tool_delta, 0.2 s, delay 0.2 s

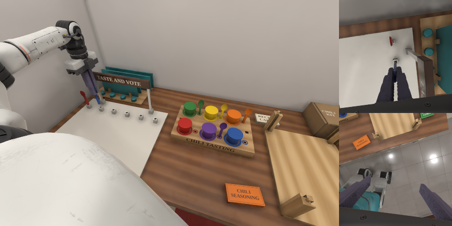R 340 141 -84, 0 100 0, 74 0 -68, 128. L -357 395 586, 0 100 0, 28 0 96, 8. Base. Head 43 42. Camera 527, 0 67 74, 100 0 0

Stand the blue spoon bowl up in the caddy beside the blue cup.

R500500500 L448467437500500500497 B500500500
